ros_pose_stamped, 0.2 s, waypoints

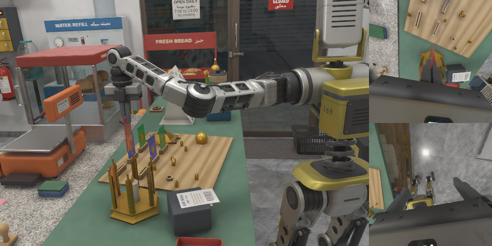R 389 -216 416, 0 0 -100, 0 -100 0, 110. L 102 713 268, 0 0 -100, -31 -95 0, 2. Base. Camera -899 686 603, 93 -16 -34, -18 -98 -5
right_pose: {position: {x: 0.3888, y: -0.2164, z: 0.4164}, orientation: {x: -1.000, y: 0.000, z: 0.000, w: 0.000}}
right_gripper: {position: 0.1100}
left_pose: {position: {x: 0.1020, y: 0.7129, z: 0.2678}, orientation: {x: -0.987, y: 0.158, z: -0.001, w: 0.001}}
left_gripper: {position: 0.0019}
base: {forward: 0.0000, left: 0.0000, turn_left: 0.000}

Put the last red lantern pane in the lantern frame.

right_pose: {position: {x: 0.3883, y: -0.2168, z: 0.4159}, orientation: {x: -1.000, y: 0.000, z: 0.000, w: 0.001}}
left_pose: {position: {x: 0.0572, y: 0.6908, z: 0.2878}, orientation: {x: -0.992, y: 0.129, z: 0.000, w: 0.000}}
left_gripper: {position: 0.0000}
base: {forward: 0.0001, left: 0.0001, turn_left: 0.001}
